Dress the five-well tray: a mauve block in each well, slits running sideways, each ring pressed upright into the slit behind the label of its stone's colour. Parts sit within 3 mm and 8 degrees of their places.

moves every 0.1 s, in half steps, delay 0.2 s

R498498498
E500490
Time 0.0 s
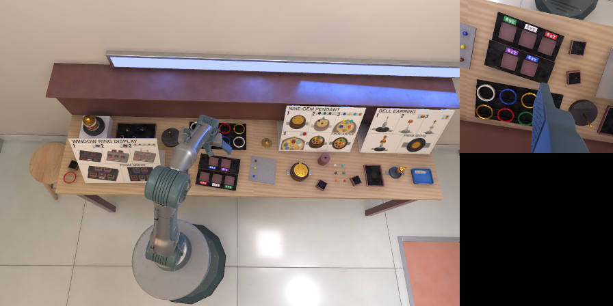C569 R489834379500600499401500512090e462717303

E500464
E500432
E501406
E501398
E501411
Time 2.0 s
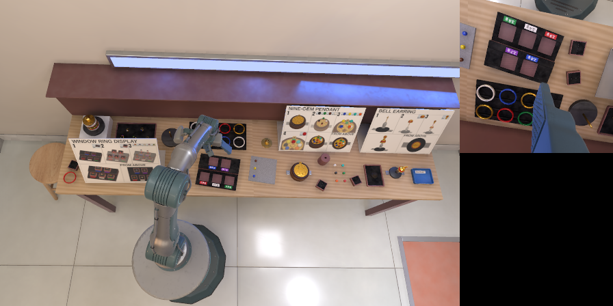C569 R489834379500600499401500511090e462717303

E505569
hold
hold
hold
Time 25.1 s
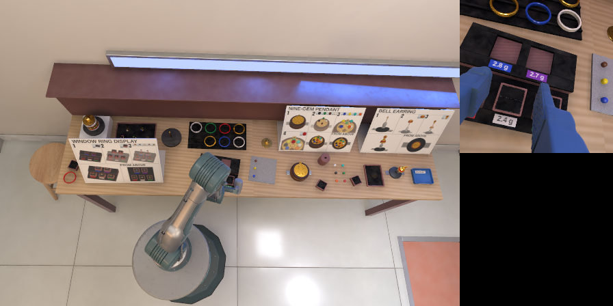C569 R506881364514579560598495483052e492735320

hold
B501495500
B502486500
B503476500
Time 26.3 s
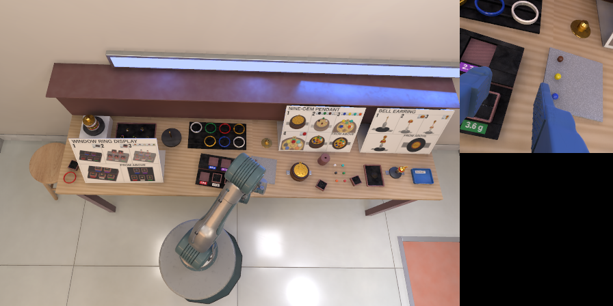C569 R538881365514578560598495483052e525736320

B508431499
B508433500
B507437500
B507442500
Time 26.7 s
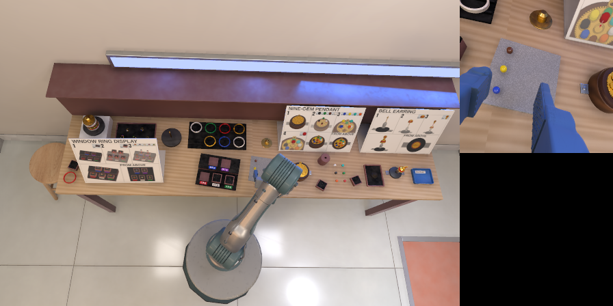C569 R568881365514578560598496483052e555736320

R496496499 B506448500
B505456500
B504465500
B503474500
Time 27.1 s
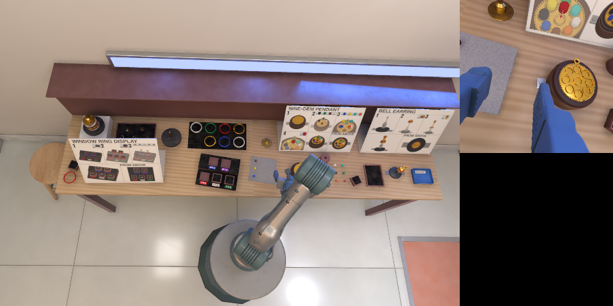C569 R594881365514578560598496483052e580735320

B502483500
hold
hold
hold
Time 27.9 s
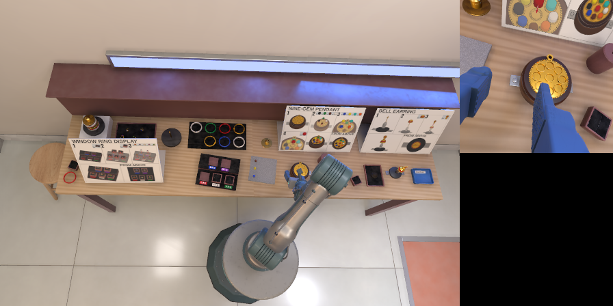C569 R606881365514578560598496483052e592735320

R498498498500500500505
R502498498500502500500
R523504493500508500500
R548510485498514502500
R576516479497520505500
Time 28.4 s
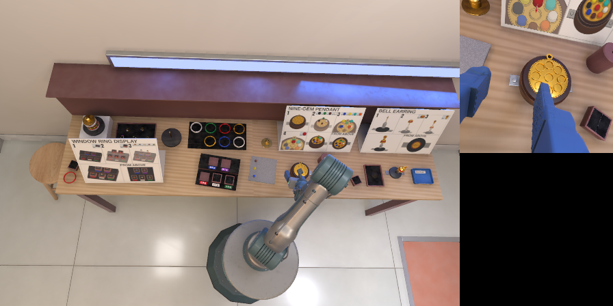C569 R606881364514579560598496482057e592736320

R591520475497522505500
R596522473497524505500
R597522474497524503500
R597524475496524501500
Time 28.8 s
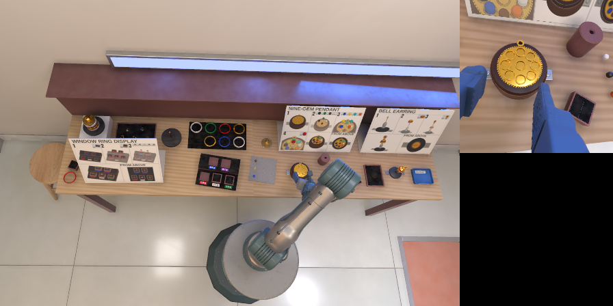C569 R621885361520580557595498470057e601739316

R593524474496522502500
R580522478496518502500
R561516482496514502500
R533508489497508499500
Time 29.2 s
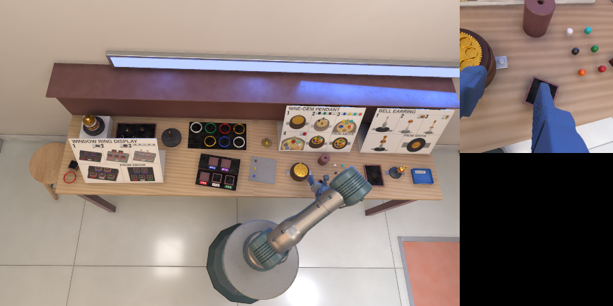C569 R642891355526582551589500454057e611744312

hold
hold
hold
hold
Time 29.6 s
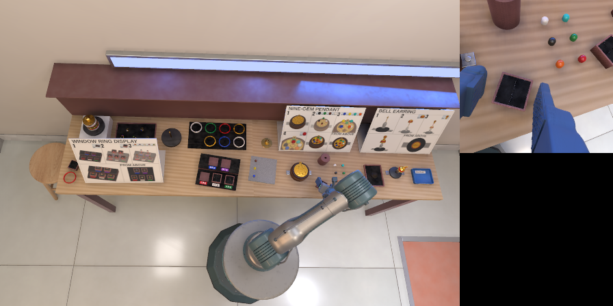C569 R651894353529583548586500449057e615747310

hold
R501516506
R503534512
R502540511
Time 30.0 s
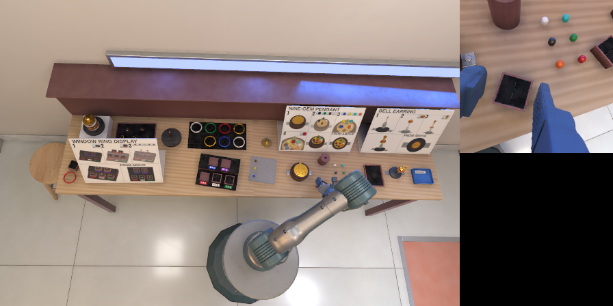C569 R651894353529583548586500449057e615747310

R501530506
R501524502502502499500
R500520500
R499512498500500500500
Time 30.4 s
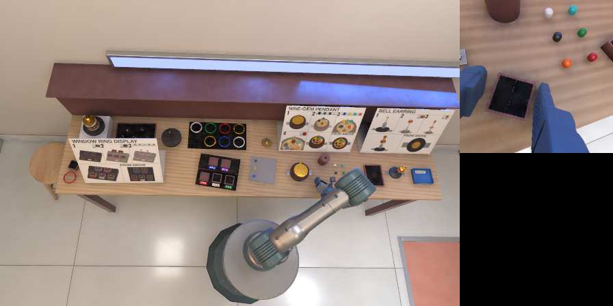C569 R652902355529583548586500449057e618754314

hold
hold
R497496499500500500486
hold
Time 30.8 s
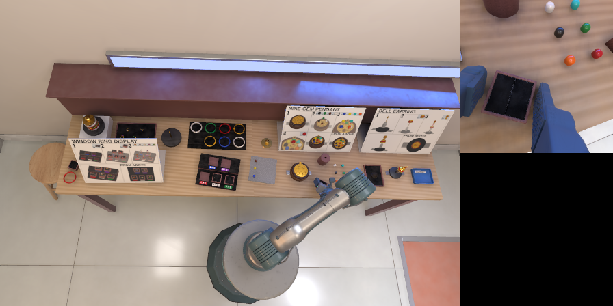C569 R652905355529583548586500448057e620757316

hold
hold
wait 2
R499480498500500500490
R499458498
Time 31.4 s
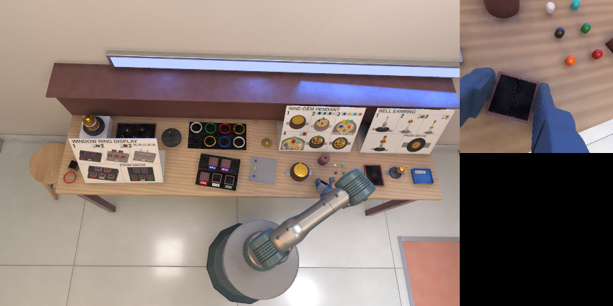C569 R652904356529583548586500448049e620757316

R496432498503498498500
R496414500506494494500
R483402503506488494500
R464404509507482496500
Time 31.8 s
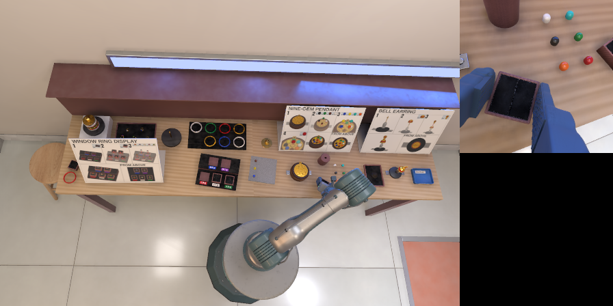C569 R652897356529582549586500449049e616750313

R431436519504476500500
R401472526502470504500
R387494530499466507500
R383498529497466510500
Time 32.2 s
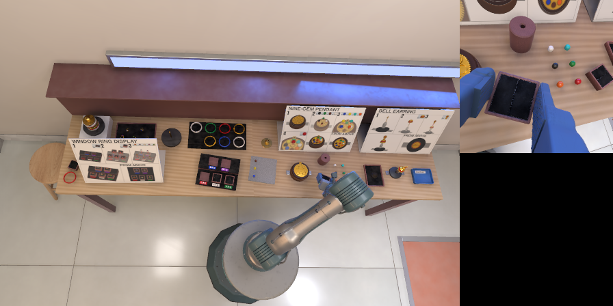C569 R644879358525579555591499459049e605736306

R381500529497464509500
R381500527498464509500
R381500526500462508500
R383498527499460506500
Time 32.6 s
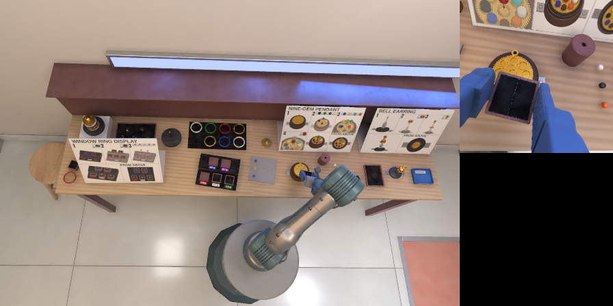C569 R620878364508581557598503483049e597733311

R382500528498460506500
R380500527498460506500
R380500526500458506500
R382498526500456504500
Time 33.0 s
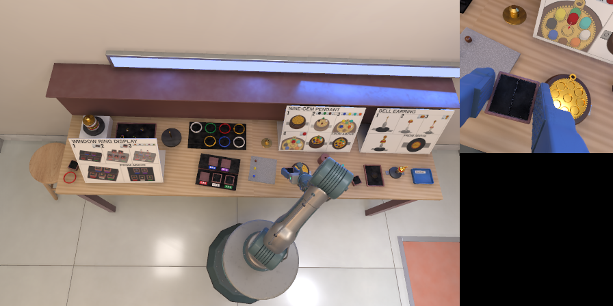C569 R596878370489582556599507510049e589732317

R383498526501456504500
R383498526501456502500
R382500525502456501500
R383500526502454501500
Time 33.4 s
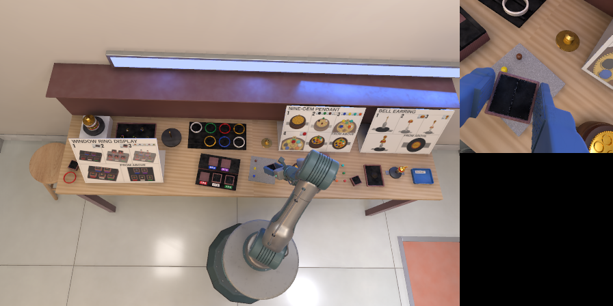C569 R571878376471582548591509540049e579732324

R385502525503454502500
R385504523504456501500
R385508525504456501500
R386512526503456500500
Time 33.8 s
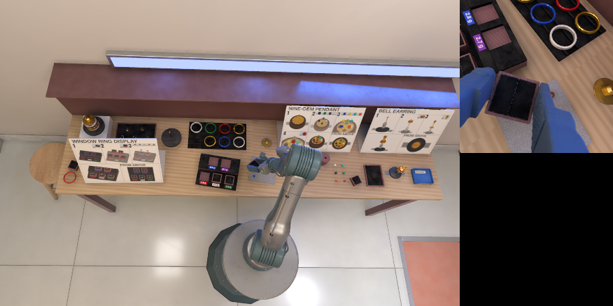C569 R547878382457582537573508567049e567734330

R388518524504456499500
R388520523504458499500
R390522523506458499500
R393522523505460497500
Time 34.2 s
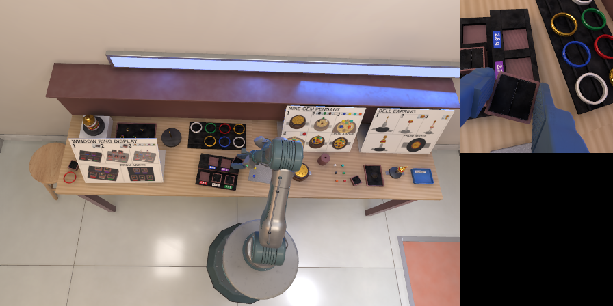C569 R523881388448582524548506587049e554739338

R409520519506466498500
R429516515506476498500
R463508507504486501500
R488500500
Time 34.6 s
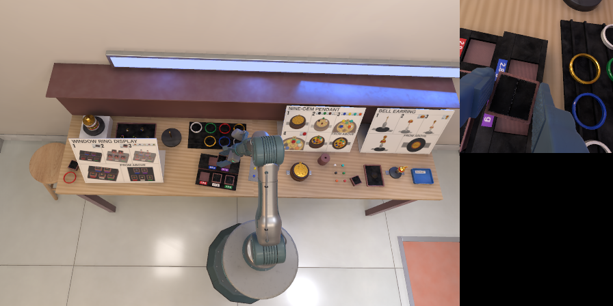C569 R501886393445583511522502598049e541746344

hold
hold
hold
hold
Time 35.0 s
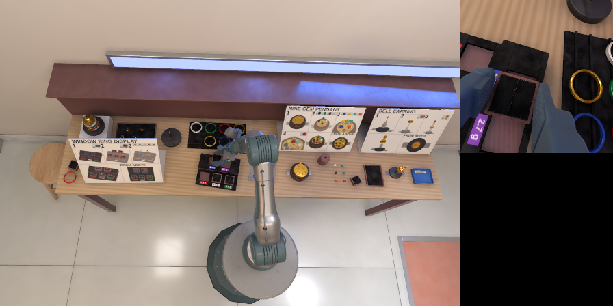C569 R496887394444583509516500599049e538748346

R502498500
R504498499
hold
hold
hold
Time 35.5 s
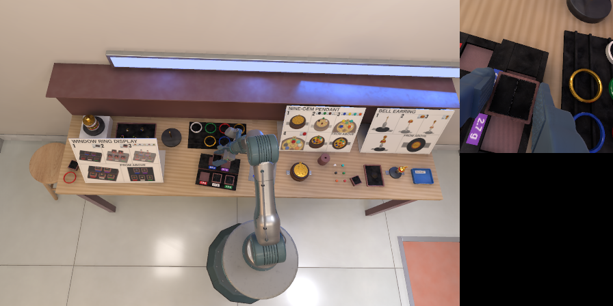C569 R497888394444583509516500599049e538748346

R493506497
R488514498
R484520501
R484520501
R486518498500500498500
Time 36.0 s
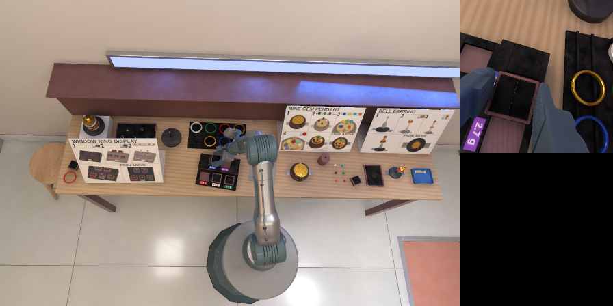C569 R495890394444583509515500599049e537750347

R486516498
R491514497
R498510498
R502506500
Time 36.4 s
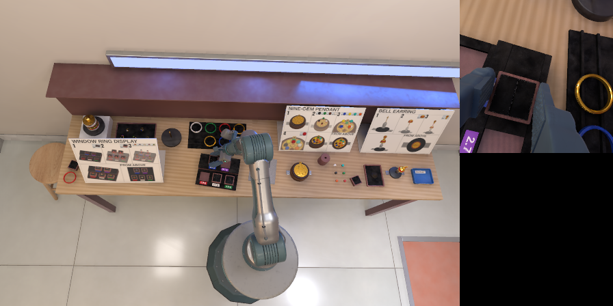C569 R491894394445583508515500599049e534753349

R502506498
R502506498
R502504498
R502502498
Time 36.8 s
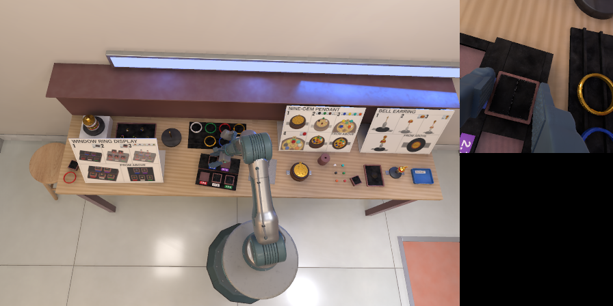C569 R491897394445583508515500599049e534755350

hold
hold
R502498498500500500510
R502498498498500500504
hold
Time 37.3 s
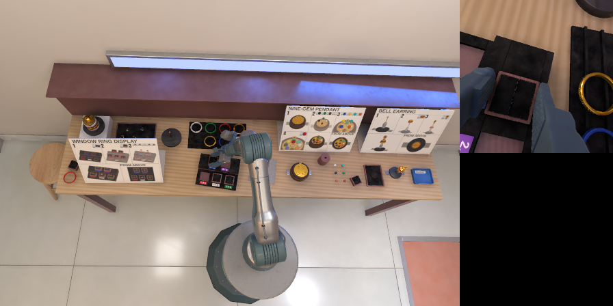C569 R491897395445583508516500599049e534756350

hold
hold
hold
R504486497
R506472499
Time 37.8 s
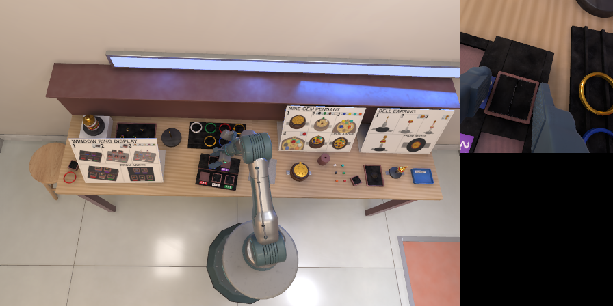C569 R491897395445583508515501599053e534756351

R510460498
R516456499500500500505
R540458495498506500500
R567468491494512503500
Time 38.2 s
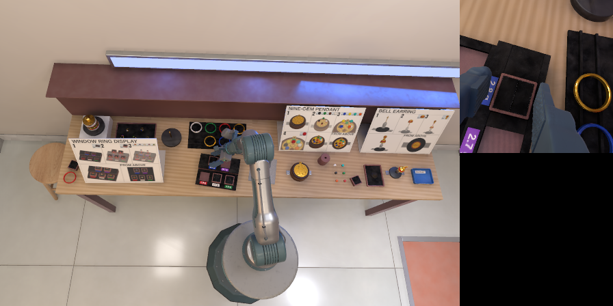C569 R493892395445583508516501599053e535753348

R593478485491516504500
R607486484488520503500
R611492482488522503500
R610492482489524504500
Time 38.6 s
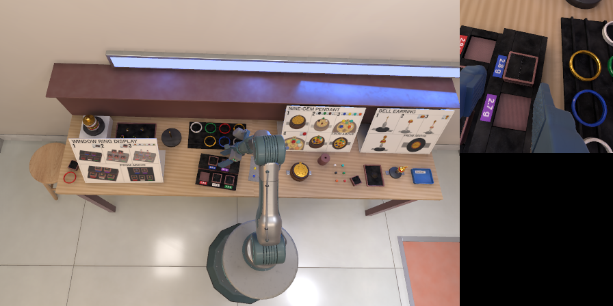C569 R508886393444583509525506597058e544747345

R612492483491524504500
R611492482491524504500
R611494482494524506500
R610494483493524504500
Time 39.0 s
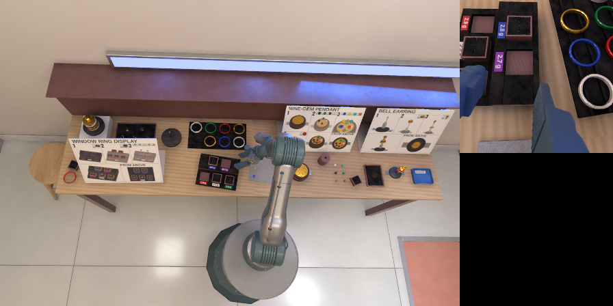C569 R532884389443581513541514590058e560744342

R611496483493524505500
R611496485495524504500
R611498484496524504500
R610498483497524503500
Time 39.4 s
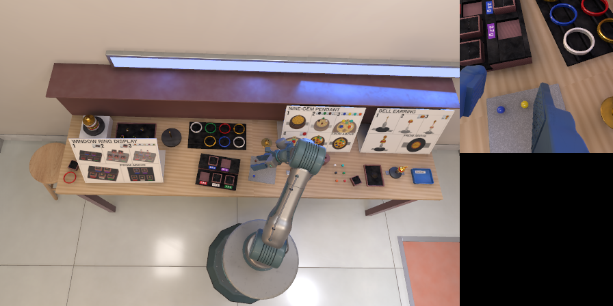C569 R556883386443580520556520580058e576744338

R608498485499524501500
R608498485499522502500
R611498485499520502500
R611498485500520500500
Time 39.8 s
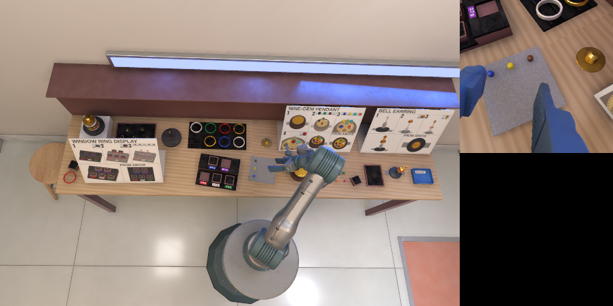C569 R580883382445578528569524569058e591745332

R610498485503520499500
R608498483503518499500
R609498484504516497500
R611498486502516496500
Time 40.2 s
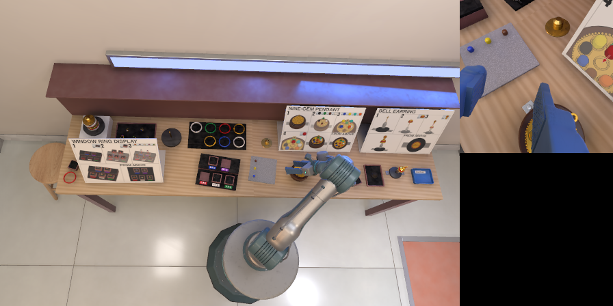C569 R604883379448577537578524558058e604748324

R610498486502516495500
R611498483504514495500
R610500483505512493500
R611504484503510493500
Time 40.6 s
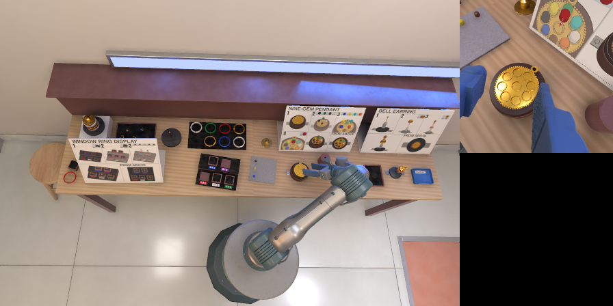C569 R629883376454577544584521550058e615752317

R610506484503510492500
R610508484503510492500
R609512484503510491500
R611516484503510491500
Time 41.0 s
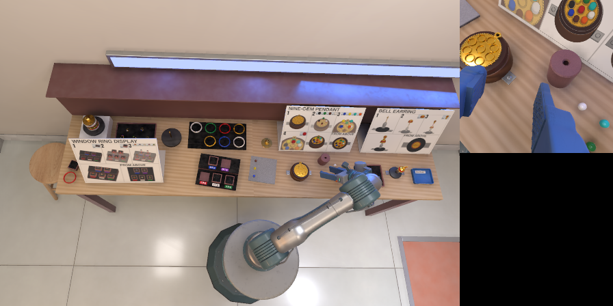C569 R653885372461578549588517544058e624759311

R611518484503508490500
R610518483504508489500
R608518484504506487500
R605516486502506486500
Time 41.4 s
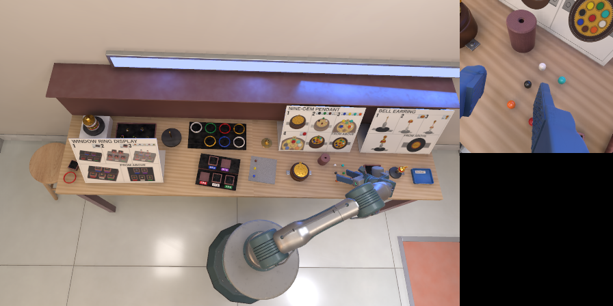C569 R677889369468579552592511538058e633770306

R590514488503506486500
R569510490502504488500
R536504494503502492500
R511500498
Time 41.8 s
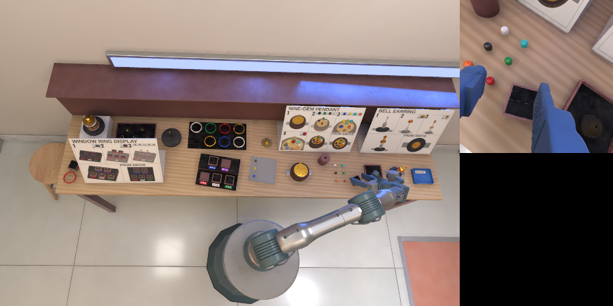C569 R698893366477580555593503535058e640783303

hold
hold
hold
hold
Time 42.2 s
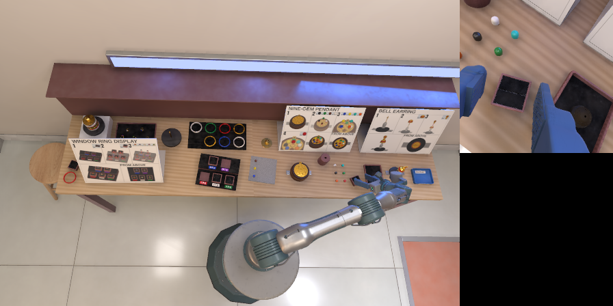C569 R701894366479580555594501535058e642786302

R496496499
R494494500
hold
hold
hold
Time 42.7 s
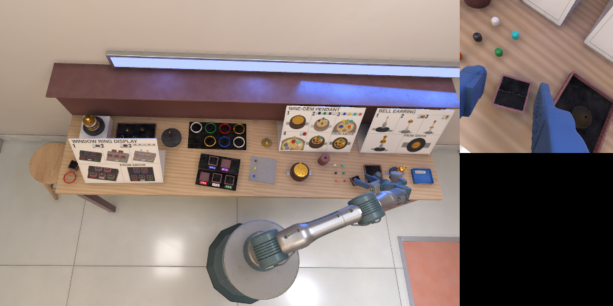C569 R701893366479580556594500535058e641786302

R493518502
R489536507
R488540509
R493532506
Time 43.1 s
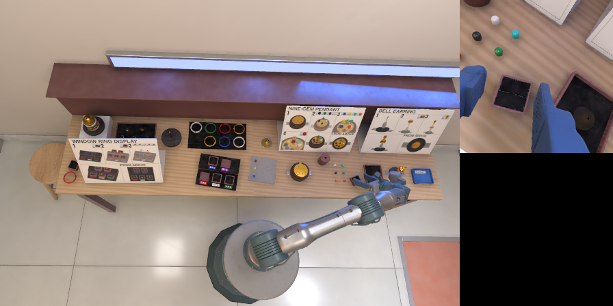C569 R700896366479581555594500535058e641786302

R495526502
R496522500
R498510499
hold
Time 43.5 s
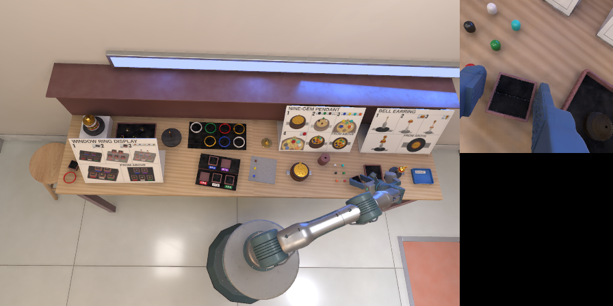C569 R699904368479580555594501535058e642792304

hold
R496496499500500500485
hold
hold
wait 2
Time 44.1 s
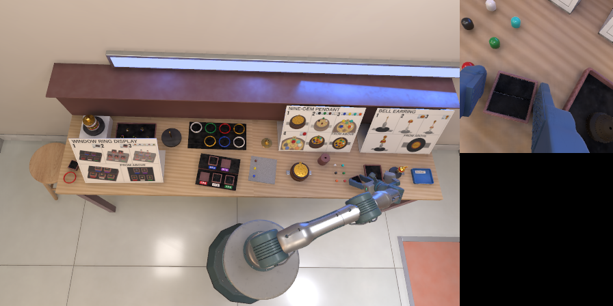C569 R699905368479580555594500535058e642794304

hold
R498496499500500500492
hold
hold
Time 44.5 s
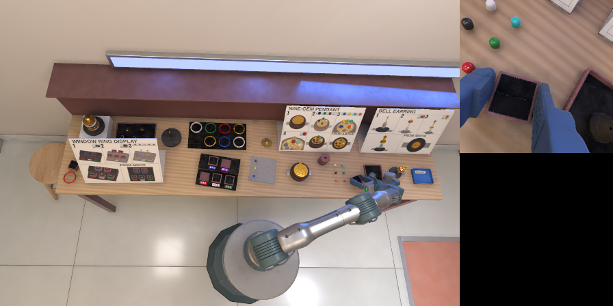C569 R699905368479580555594500535048e642794304

hold
R497476497
R497452497501500498500
R499430497501500496500
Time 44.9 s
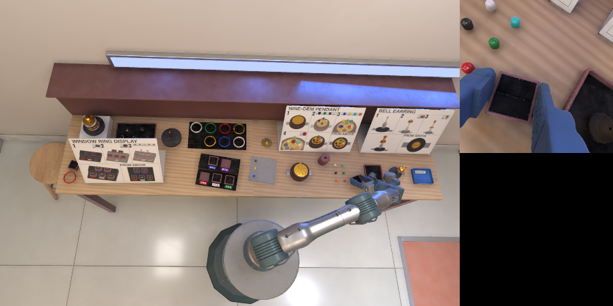C569 R699904368479581555594501535048e642794304

R496430499501500496500
R498452499
hold
hold
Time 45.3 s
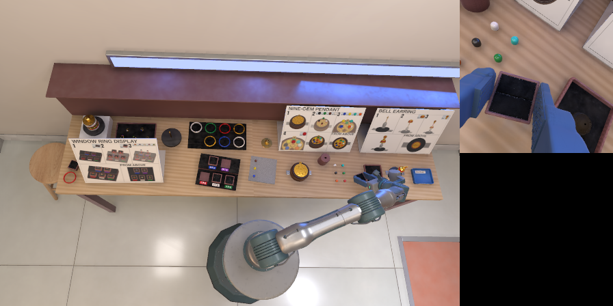C569 R699891368481581556594498534048e640783303

hold
R497494497501500498500
R497486497e502494501
R496470499e502482501
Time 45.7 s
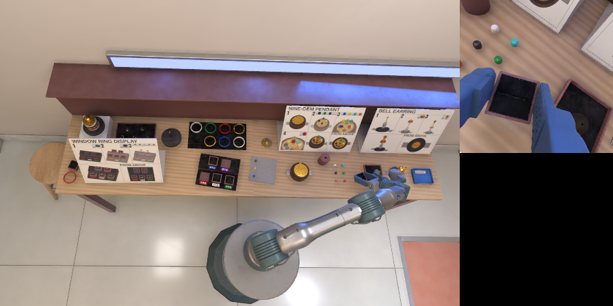C569 R700891368481581556594498535048e640782303

R498454499e502470501
R496448499e502464501
R498450499e502464501
R496456499e504468501
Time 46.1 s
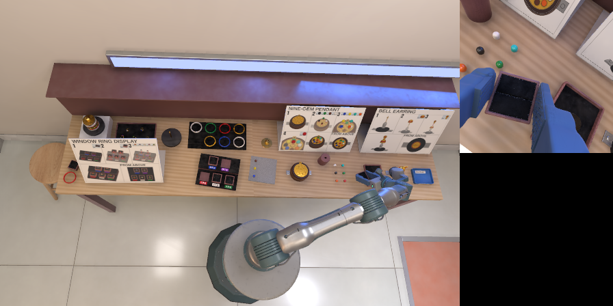C569 R699884368481581556594498535048e640777303

R496458499e504468501
R497460497e504470501
R499472497e506482502
hold
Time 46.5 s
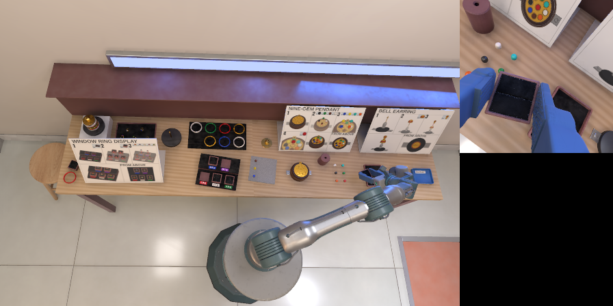C569 R699875368481581556594498535048e639767303

hold
hold
hold
hold
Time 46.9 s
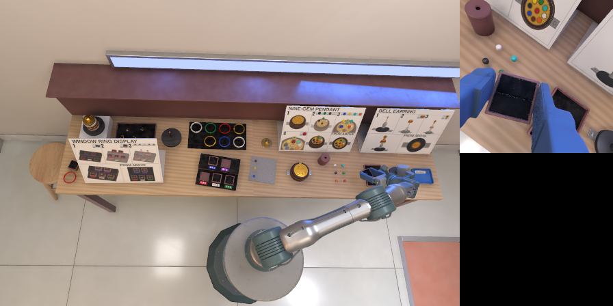C569 R699874368481581556594498535048e640764303

B500501500
B500504500
B499510500
B499516500
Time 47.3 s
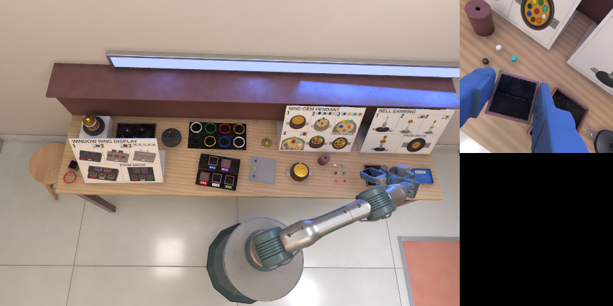C569 R699873368481581556594498535048e640764303

B499522500
B499527500
B498533500
B497538500
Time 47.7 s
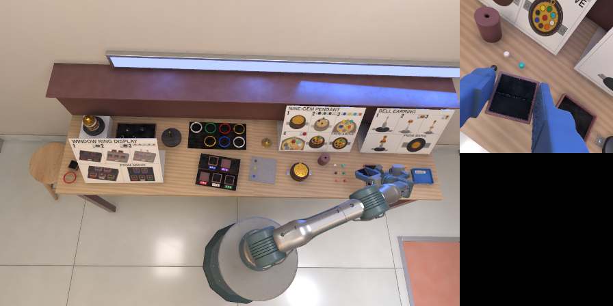C569 R692873368481581556594498535048e633764303

B497543500
B497548500
B497552500
B497556501
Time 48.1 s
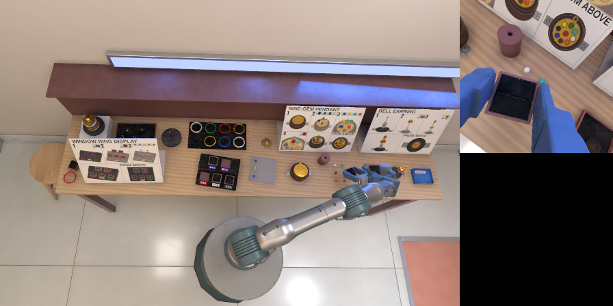C569 R675873369481581556594498535048e617764304

B496560501
B496563500
B496566500
B496569500
